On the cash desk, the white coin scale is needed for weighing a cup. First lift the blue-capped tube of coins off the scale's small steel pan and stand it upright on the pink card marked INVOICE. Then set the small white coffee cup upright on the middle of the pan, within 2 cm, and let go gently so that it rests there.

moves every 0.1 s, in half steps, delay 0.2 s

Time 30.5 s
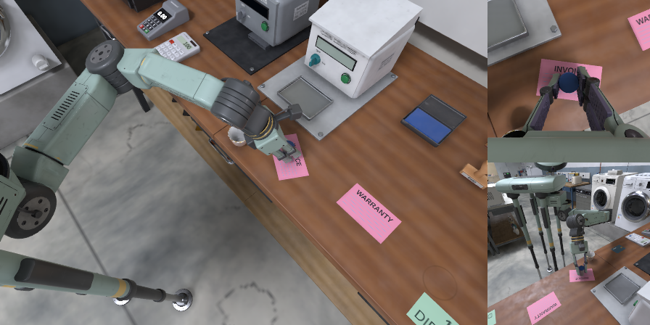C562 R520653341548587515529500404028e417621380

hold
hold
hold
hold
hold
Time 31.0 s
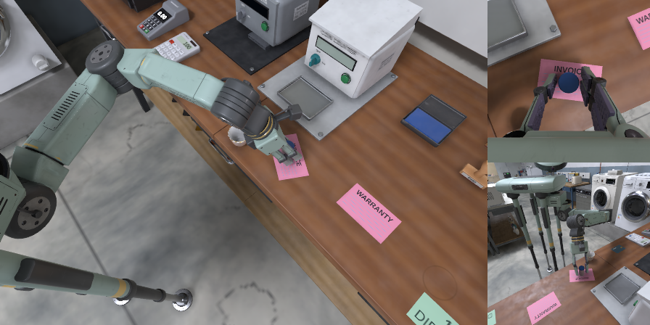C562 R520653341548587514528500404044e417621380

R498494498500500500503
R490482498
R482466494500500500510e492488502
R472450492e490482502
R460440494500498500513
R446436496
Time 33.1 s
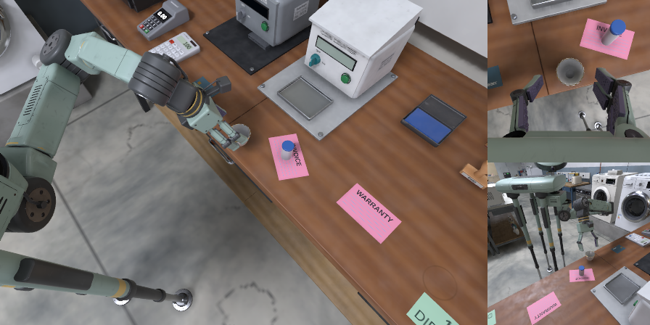C562 R484643351544587522544500410088e388619388

R520530506500500500495
R518532506
R516530506500502500460
R514524504500502498460
R510516504500500498461
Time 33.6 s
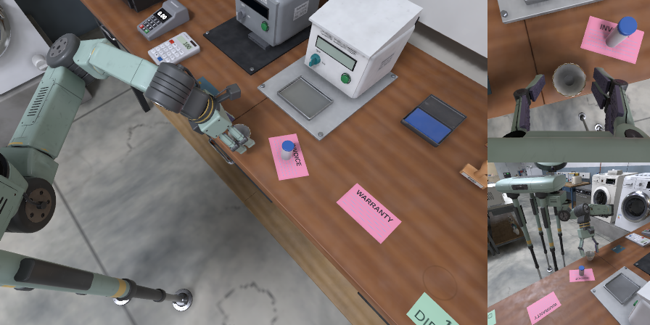C562 R489650353544587521544500410082e390622388

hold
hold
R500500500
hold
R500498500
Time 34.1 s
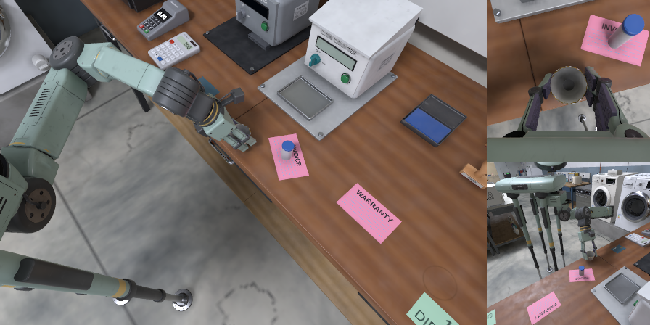C562 R491653353545587521543500410053e391624388

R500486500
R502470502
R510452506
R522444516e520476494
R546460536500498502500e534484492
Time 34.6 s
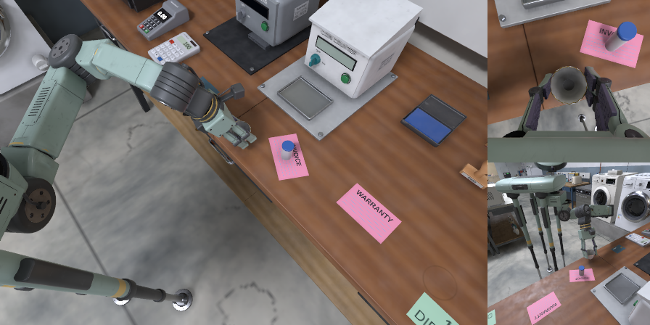C562 R491649354545587521543500410053e391623388

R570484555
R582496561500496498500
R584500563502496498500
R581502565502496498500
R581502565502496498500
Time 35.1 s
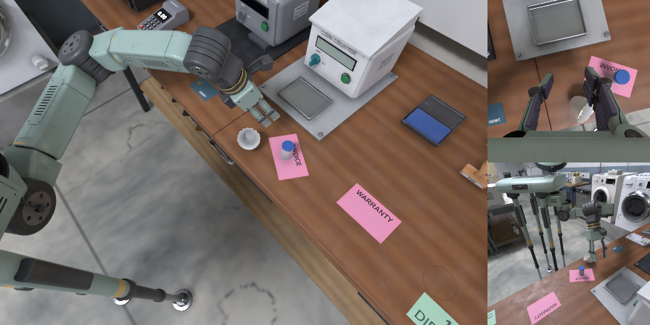C562 R507642366543588521545499411054e401618385

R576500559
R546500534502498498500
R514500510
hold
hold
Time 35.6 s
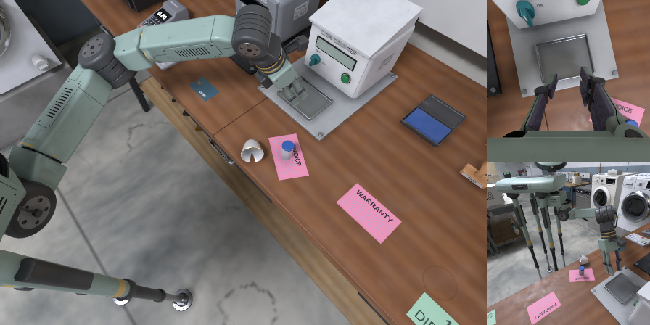C562 R524642379542588523548500412040e414617380

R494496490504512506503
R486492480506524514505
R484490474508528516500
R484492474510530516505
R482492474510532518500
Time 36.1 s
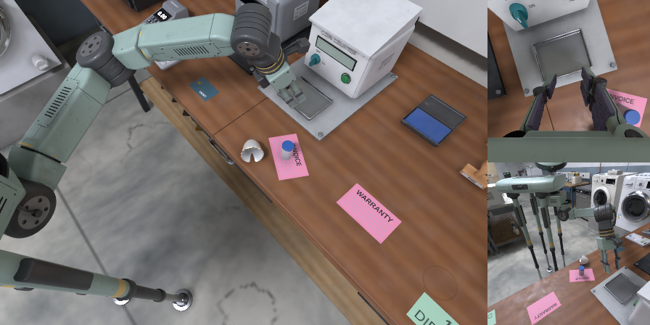C562 R523641376540589521537506407045e414616380

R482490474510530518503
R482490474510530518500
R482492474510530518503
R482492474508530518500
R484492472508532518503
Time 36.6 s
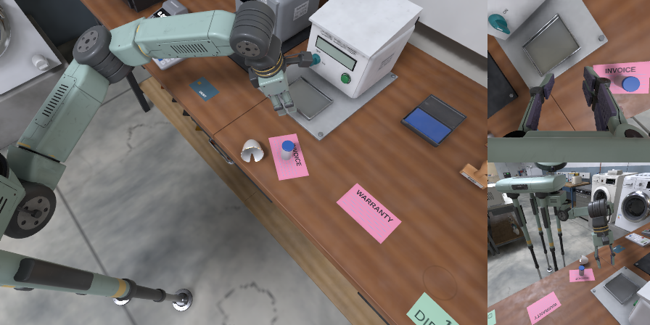C562 R518638369531593520507519402052e416611378

R484492474510530516500
R482494472510530518503
R482496474510530518500
R484496474510530518503
R484496472508530518500
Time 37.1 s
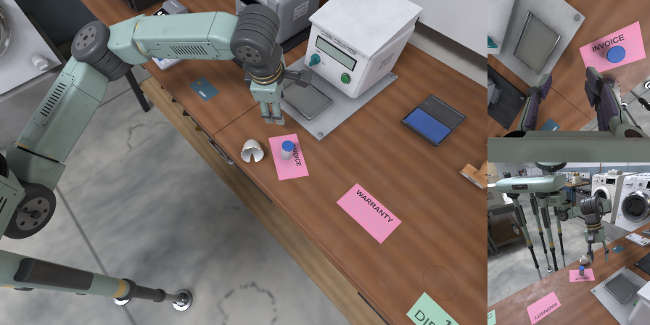C562 R513636361521595521475526407059e418606376

R484498472508530516503
R484500472510530516500
R484500472510530518504e514496490
R484502472510530518500
R486504472508530518503
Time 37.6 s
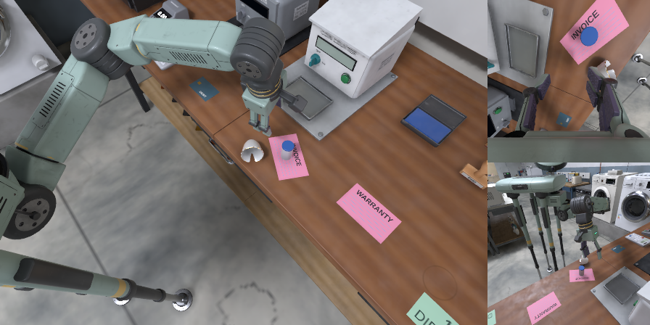C562 R508636354513596525445528421066e421603373

R486504470510530518500
R486504472510530516503e508480486
R486506472510530516500e508480486
R486506472508530518503
R488508472508530518500
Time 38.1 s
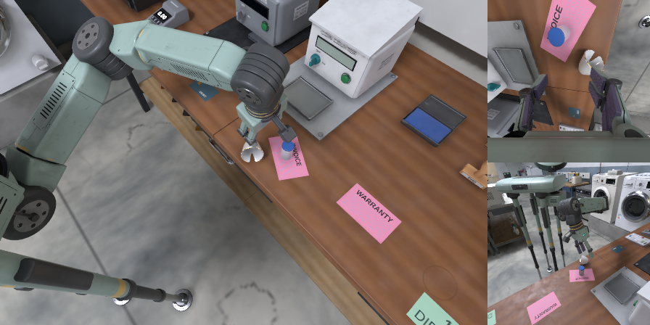C562 R504637346506595532421523444073e424600370

R488510474510530518503
R488510472510530516500
R490510472510530516503
R488512472510530518500
R490512472508530518503
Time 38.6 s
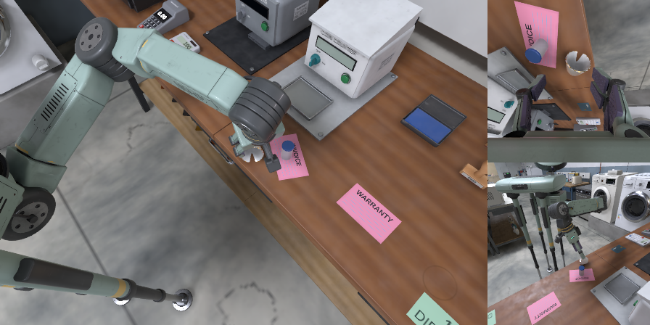C562 R501639338501592539405513471080e428598366

R490510476508528516500
R492508480508522512500e508486486
R496506488504514508500e502486490
R498502496
hold
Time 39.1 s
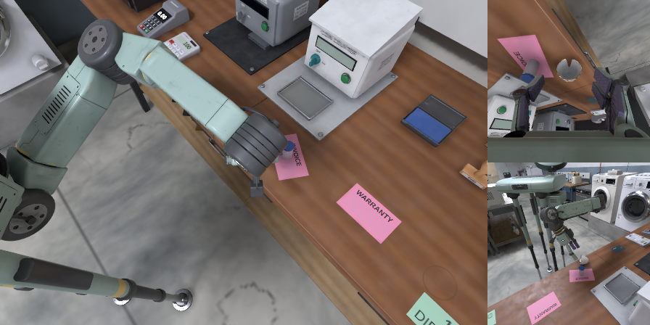C562 R498642332499588547400501495084e431596362

hold
R500510506
R500520512500498500497
R500532518
R500540520500500500496
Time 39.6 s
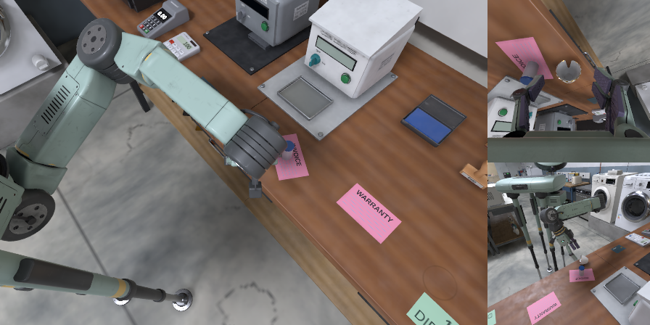C562 R498643332499588547400500497084e431596362

R498540522500500500500
R498538522500498500500
R500530516
R500520510
R500508504
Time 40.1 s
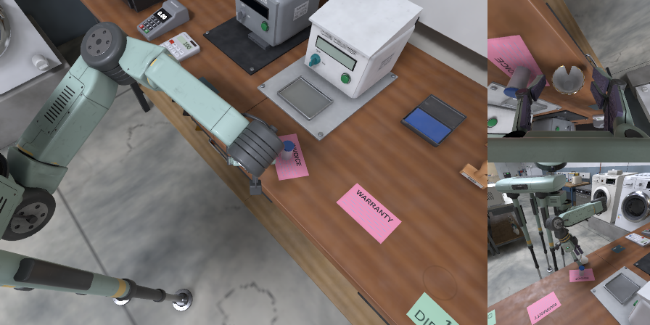C562 R498653337498588547400500496079e429600366

R500502502
hold
R500500500500500500461
hold
hold
hold
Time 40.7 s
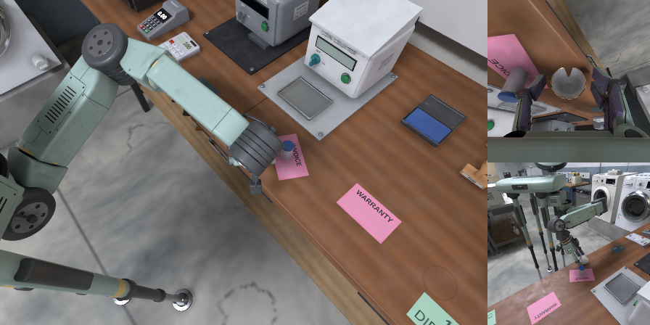C562 R498655339498588547400500495079e429601367

hold
hold
hold
hold
hold
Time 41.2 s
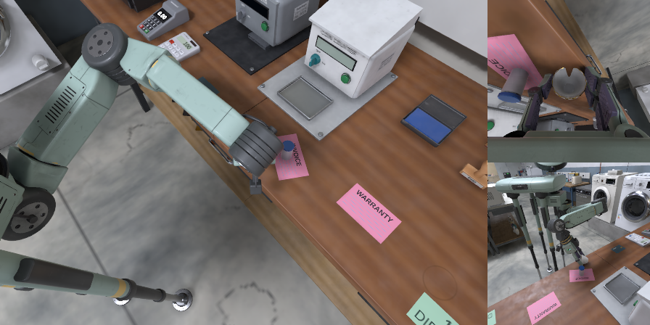C562 R498655339498588547400500495055e429601367

hold
R500486504
R500468508
R500448514
R502434520
R508440526
